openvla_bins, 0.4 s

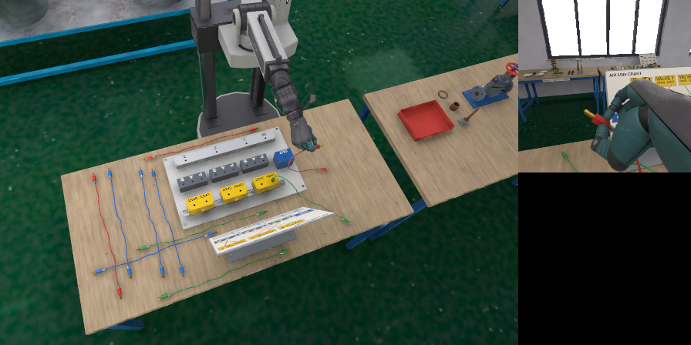R 218 -93 1313, 58 60 56, -12 74 -66, 0, tips 19 36 104, 19 58 104, 7 33 70, -8 29 64, -17 31 57. Base. Camera 2276, 9 -43 -90

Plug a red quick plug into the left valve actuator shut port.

104 159 141 76 76 156 1 128 128 128 128 128 128 128 128 128 128 128 128 128 128 128 128 128 128
